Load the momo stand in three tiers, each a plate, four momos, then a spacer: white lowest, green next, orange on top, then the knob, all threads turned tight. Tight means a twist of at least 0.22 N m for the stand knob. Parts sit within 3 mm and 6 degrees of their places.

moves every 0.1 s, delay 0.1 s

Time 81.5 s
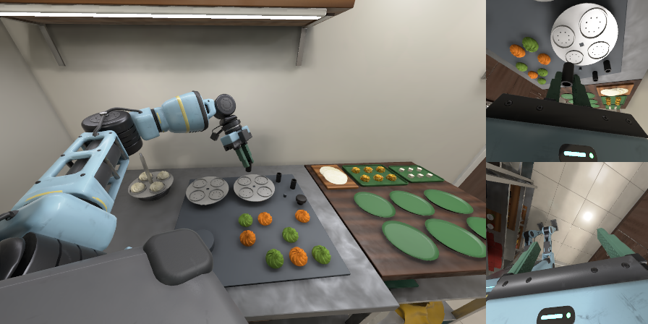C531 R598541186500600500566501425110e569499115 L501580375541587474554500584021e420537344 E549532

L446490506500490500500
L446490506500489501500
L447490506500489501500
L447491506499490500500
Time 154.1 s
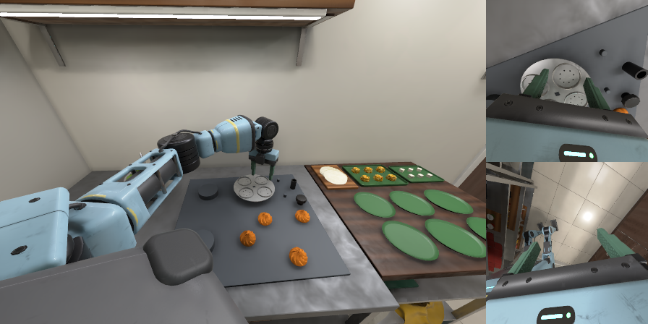C531 R598541186500600500566500424110e569500115 L519607391499600501588501452068e455553349 E549532

L499507500500500500500
L499505501
hold
hold
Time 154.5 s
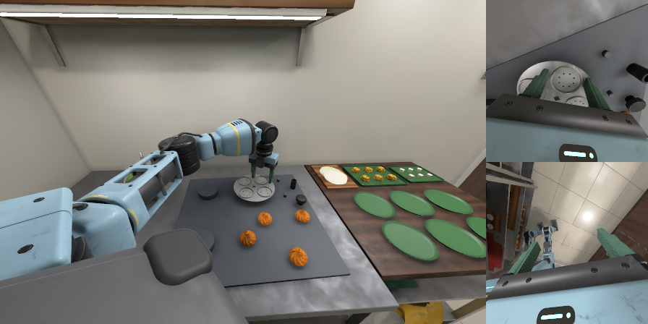C531 R598541186500600500566500424110e569500115 L519610391499600500588501452068e455555349 E549532

L500500500500500500460
L500500500500500500460
L500500500500500500460
L500500500500500500490
L500500500500500500490
L500500500500500500490
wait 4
L500493500
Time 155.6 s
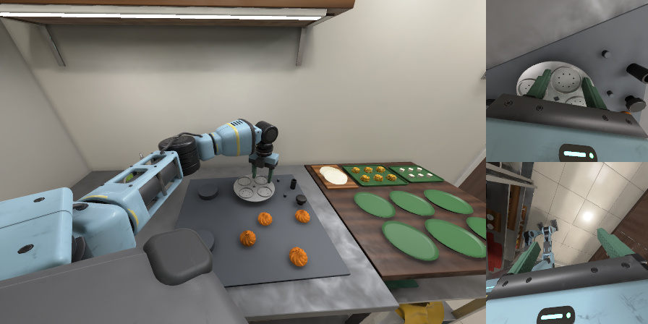C531 R598541186500600500566500424110e569500115 L519610391499600500588501452060e455555348 E549532

L499485499
L493479498e490487501
L484477497e483487502
L471476494
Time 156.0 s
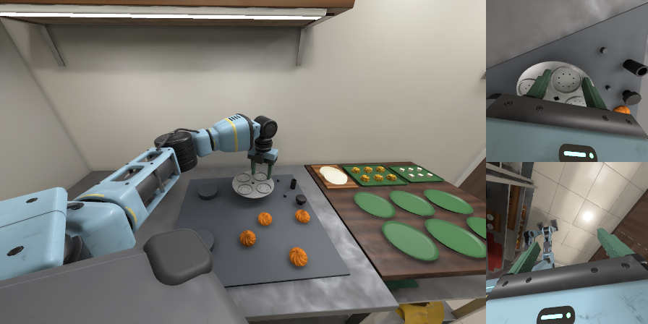C531 R598541186500600500566500424110e569500115 L517603390499600501588501452060e453552349 E549532

L461477492
L455477491
L454478490
L453478490
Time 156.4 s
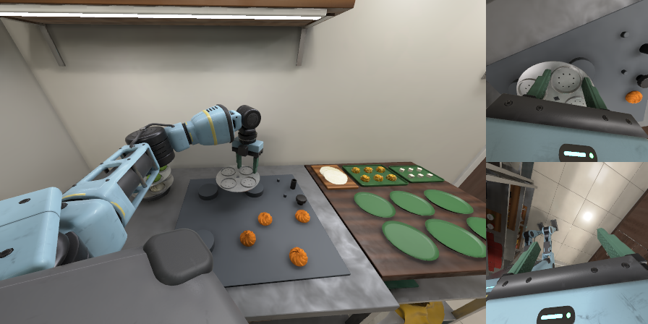C531 R598541186500600500566500424110e569500115 L500594387500600501588501452060e437549349 E549532

L452477490
L453477490
L453478490
L453478490
